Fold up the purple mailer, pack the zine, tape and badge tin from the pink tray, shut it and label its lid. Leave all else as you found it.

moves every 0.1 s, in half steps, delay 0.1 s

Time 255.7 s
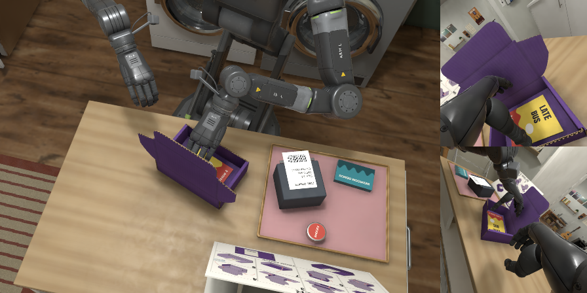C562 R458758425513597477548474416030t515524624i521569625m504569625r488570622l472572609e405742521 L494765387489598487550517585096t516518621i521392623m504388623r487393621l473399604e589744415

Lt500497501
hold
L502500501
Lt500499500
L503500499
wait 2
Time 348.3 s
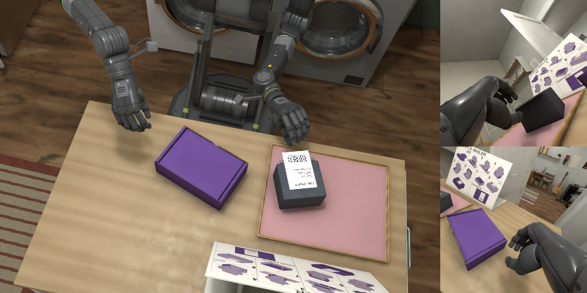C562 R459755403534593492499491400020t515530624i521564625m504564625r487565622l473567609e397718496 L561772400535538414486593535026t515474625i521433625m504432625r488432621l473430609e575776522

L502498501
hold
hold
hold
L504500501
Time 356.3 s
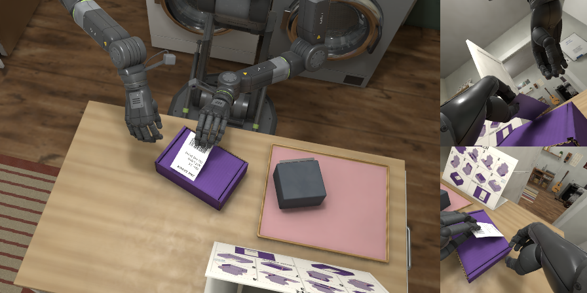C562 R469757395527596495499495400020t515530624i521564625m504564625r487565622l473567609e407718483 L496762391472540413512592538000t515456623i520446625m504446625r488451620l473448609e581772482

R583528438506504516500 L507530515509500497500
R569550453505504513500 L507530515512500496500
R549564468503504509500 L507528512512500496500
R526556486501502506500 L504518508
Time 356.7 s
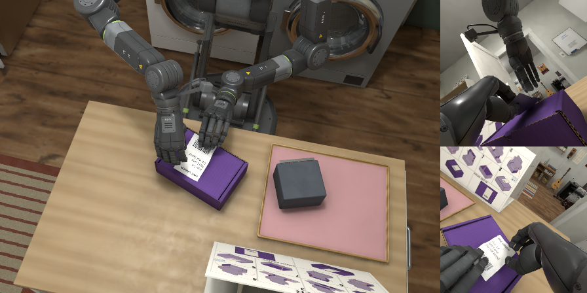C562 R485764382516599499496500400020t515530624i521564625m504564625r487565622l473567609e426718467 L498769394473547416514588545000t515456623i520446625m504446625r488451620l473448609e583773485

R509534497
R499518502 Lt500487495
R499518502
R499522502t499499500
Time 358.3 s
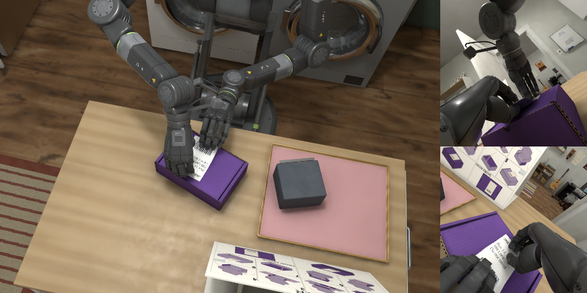C562 R489773379513599498496498400010t516536623i521561624m504561623r488563620l473567609e432723466 L498772395474550417515587547000t514460624i521447625m504445625r488448620l473447609e583773486

Lt500508500i500494500m500494500r500491501l500492500
R500500500500500500500t499494501m499507504 Lt500508500i500494500
Rm499508504r499505502 Lt500508500r500494501l500493500
Rt500495501m499508504 Ll499496500
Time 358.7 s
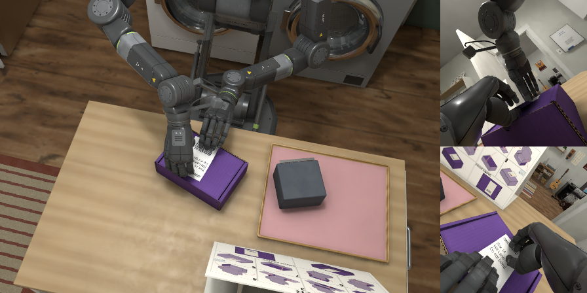C562 R489773379513599498495498400016t515531624i521564625m504561624r488564621l473567609e432723466 L498772394474550417515587547012t515467624i521441625m504439625r488440621l473439609e583773486

Rt500499500m500507503r500499500 Lt501505500i500499500r500499500
Rt500501500 Lt501505501i500499501
Rm500507503 L501502503
Rr500499499
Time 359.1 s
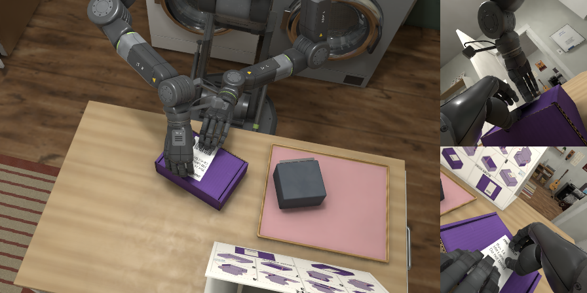C562 R489773379513599497495498400021t515528624i521564625m504563625r487566622l473567609e432723466 L498771394474550417515587547015t515468623i521438625m504438625r488438621l472435609e583773486

R499514504503500499500m500508502
R499526509505500496500 L499504504
R499530512507500497500m500508503
hold
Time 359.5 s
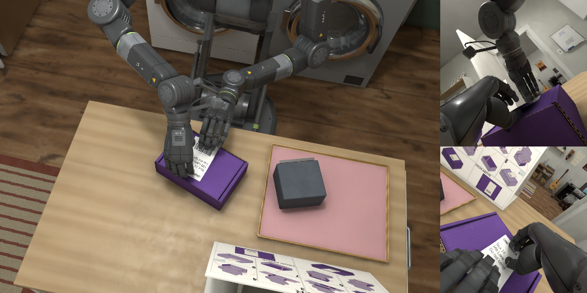C562 R489773379514599497495498400020t515529624i521564625m504564624r487565621l473567609e432723466 L498771394474550417515587547016t515469624i521438626m504438625r488437621l472435609e583773486

R499530509 L501506506t501504501
L503506509
Rm500507505 L504504512
L504504512t500505501
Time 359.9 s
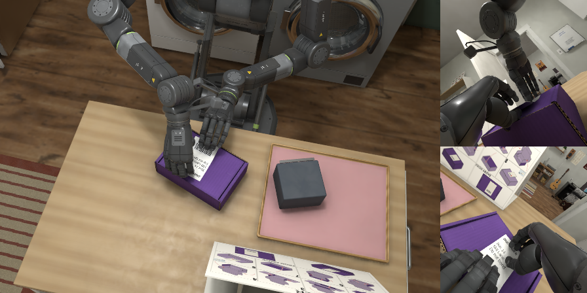C562 R489773379514599498495498400020t515530624i521564625m504565624r487565621l473567609e432723466 L499771395474550417515587547015t515468624i521438626m504438625r488437621l472435609e583773486

Rm499507505 L505504513
L509504516
Rm499508506 L527494521t499506501
L553480522
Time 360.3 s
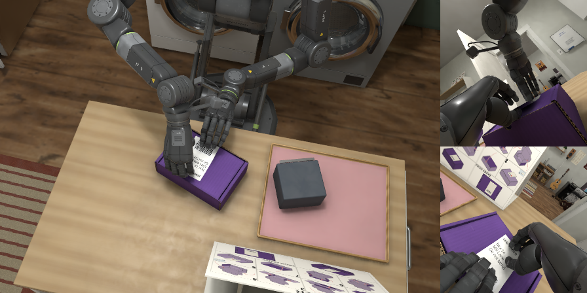C562 R489773379514599498496498400020t515529624i521564625m504564624r487565621l473567609e432723466 L499771396473550417515587547014t516467624i521438626m504438625r488437621l472435609e584773487

L572466501
R499530509 L577460475t499499500
L578460454t500496499e566474475
L576460445t500496499e563468468
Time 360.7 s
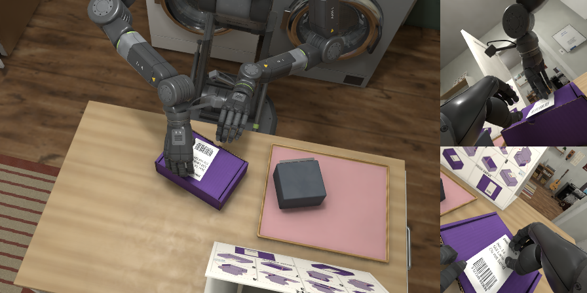C562 R489773380514599497496498400020t515529624i521564625m504564625r487565621l473567609e432723466 L512766397474550417515587547020t515473625i521438626m504438625r488437621l472435609e596771489

L574460444e560464469
L573460446e556462471
Rm500509505 L574460444e556460471
L573460443
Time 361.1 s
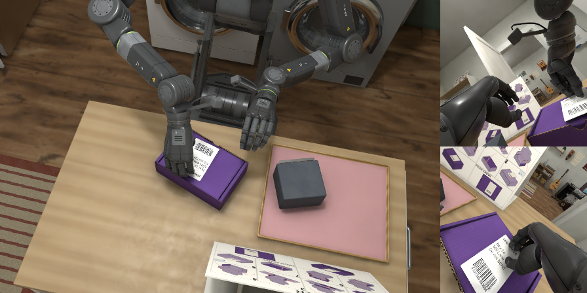C562 R489773379514599497496498400020t515529624i521564625m504564625r487565621l473567609e432723466 L528758387473550417515587547016t515469625i521438626m504438625r488437621l472435609e608764483

L552472460
L524486480
hold
Rm500510505
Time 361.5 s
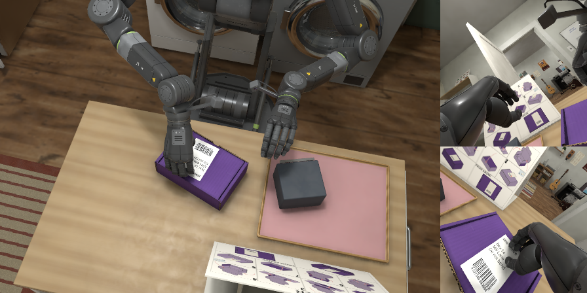C562 R489773379513599497495498400020t515529624i521564625m504564625r487565621l473567609e432723466 L539752379473550418515587547016t515469624i521438626m504438625r488437621l472435609e616758479

hold
hold
hold
Rm499510505 L498502496
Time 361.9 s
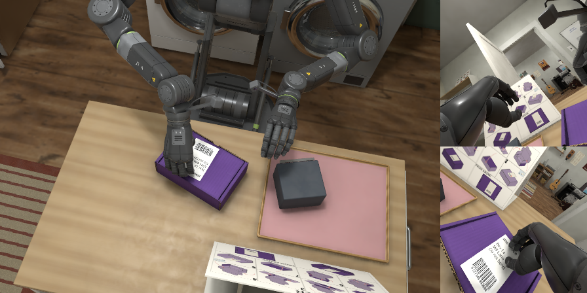C562 R489773379513599497495498400020t515529624i521564625m504564625r487565621l473567609e432723466 L538752379474550417515587547016t515469624i521438626m504438625r488437621l472435609e616758479

L496504495
Rm499511505
hold
hold
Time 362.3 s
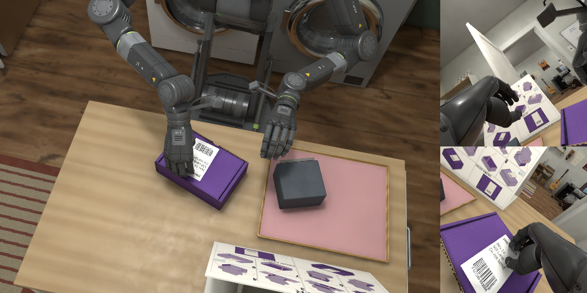C562 R489773380513599497495498400020t515529624i521564625m504564625r487565621l473567609e432723466 L538752379474550417515587547016t515469625i521438626m504438625r488437621l472435609e615759479

R506512516507504497500
R515496525507508497500
R528492536504514498500
R540498544504518498500m501503502
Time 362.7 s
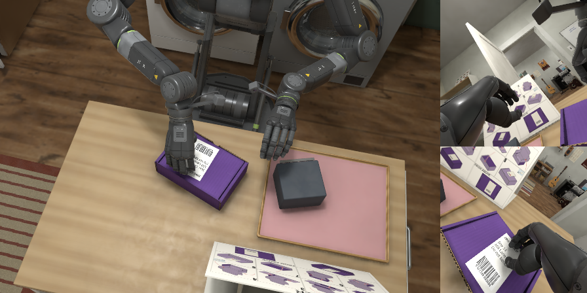C562 R490772382514599498492500400024t515529624i521564625m503573629r487565621l473567609e432723466 L538753378474550417515587548016t515469624i521438626m504438625r488437621l472435609e615759479

R542506545501520498500m501498500
R535514541501518498500m501496499
R522520527m501494498e510510500
R509522516m500493498
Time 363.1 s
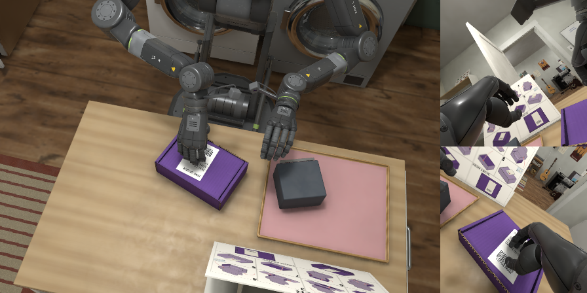C562 R498772389514599496479499402025t515529624i521564625m504573629r487565621l473567609e434726466 L538752378474550417515587547016t515469624i521438626m504438625r488437621l472435609e615759479

R500524507m500493498
R500528507506500499500m500493499
Rm500493499
Rm500493500
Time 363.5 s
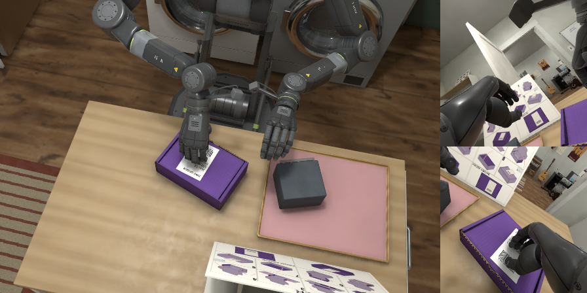C562 R498773389513599495479498402022t515529624i521564625m504568626r487565621l473567609e435726466 L538753378474550417515587548016t515469624i521438626m504438625r488437621l472435609e615759479

Rm500493500
Rm500494500
hold
R494498515t500494500i500507500m499505502r500506500l500506500 Lt500505500i500495500m500494500r500494500l500494500
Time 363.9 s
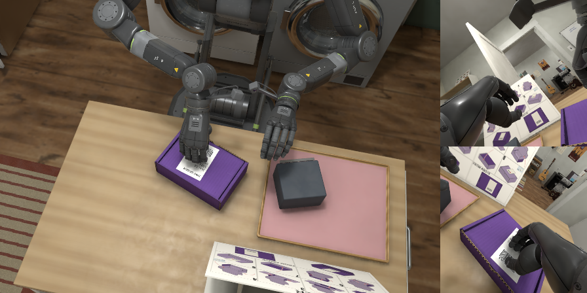C562 R498773389513599495479498402020t515529624i521564625m505562624r487565621l473567609e435726466 L538753378474550417515587548016t515469624i521438626m504438625r488437621l472435609e615759479

R486460520504500498500t500488500i500512500m499513502r500511500l500512500 Lt500511500i500489500m500489500r500490500l500489500
R469424527497498498500t500484500i500516500m499521502r500517500l500515500 Lt500515500i500484500m500486500r500489500l500486500
R450410538489494498500t500486500i500514500m500516500r500514500l500513500 L498496503t500517500i500483500m500484501r500485500l500485500
R434422554487494498500m500510499e413470542 Lm500488501r500487500l501491500
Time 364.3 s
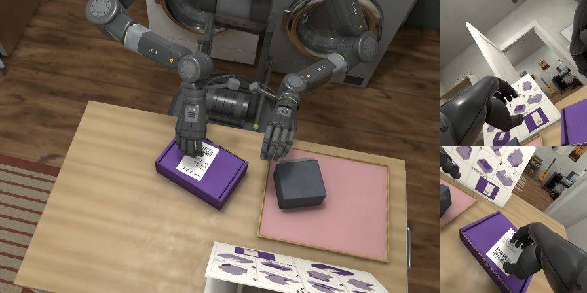C562 R495764393514599495480498402048t515516624i521578625m503578626r487579621l473581610e430723467 L538753378473550418515587548041t515481625i521424626m504425625r488427622l472422609e615759479

R428432560486492500500 Lm500493500
R428436560486492500500l500501500 Ll500497500
R426438558486492500500
R441452547488494499500
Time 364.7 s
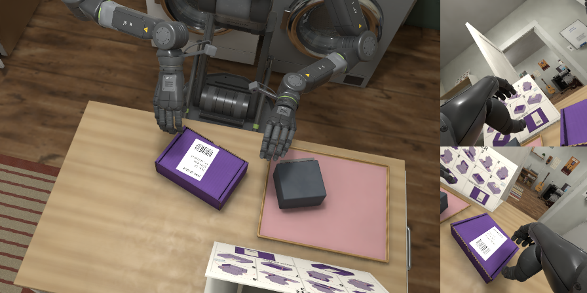C562 R480750404515598485485487402060t515509624i521584625m504585625r487585621l473587609e413718477 L538753378474550417515587548060t515491625i521416626m504416625r488416621l473414609e615759479

R469474527
hold
hold
hold
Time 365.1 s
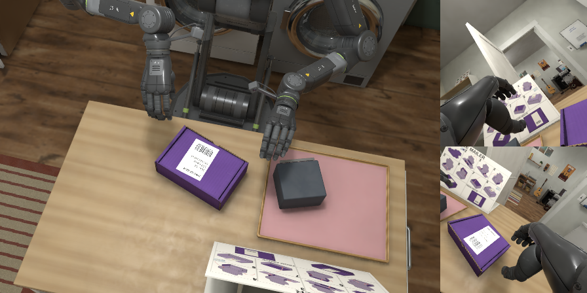C562 R475746409515597481487483402060t515509624i521584625m504585625r487585621l473587609e404716485 L538752378474550417515587548060t515491625i521416626m504416625r488415621l473413609e615759479

hold
hold
R498498503 L499496504
R498498503 L501494506
R498498503
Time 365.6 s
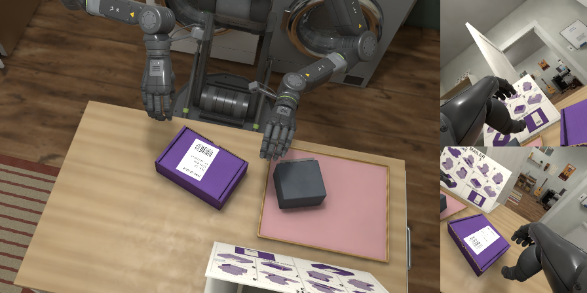C562 R474746409515597481487483402060t515509624i521584625m504585625r487585621l473587609e404716485 L538752378474550417515587548060t515491625i521416626m504416625r488415621l473413609e615759479

hold
hold
hold
hold
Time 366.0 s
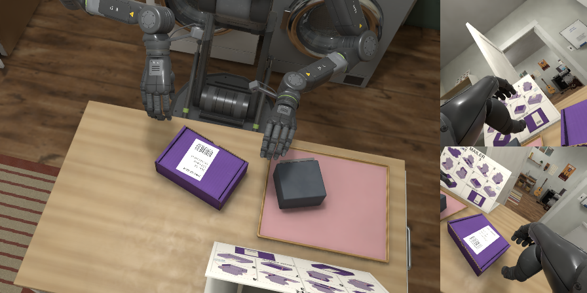C562 R474746409515597481487483402060t515509624i521584625m504585625r487585621l473587609e404716485 L538752379474550417515587548060t515491625i521416626m504416625r488415621l473413609e616758479

hold
hold
hold
hold
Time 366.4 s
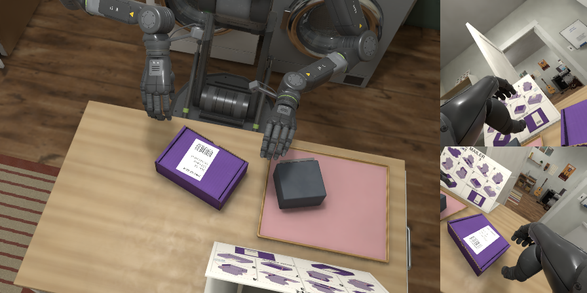C562 R474746409515597482487483402060t515509624i521584625m504585625r487585621l473587609e404716485 L538752379474550417515587548060t515491625i521416626m504416625r488415621l473413609e616758479

done
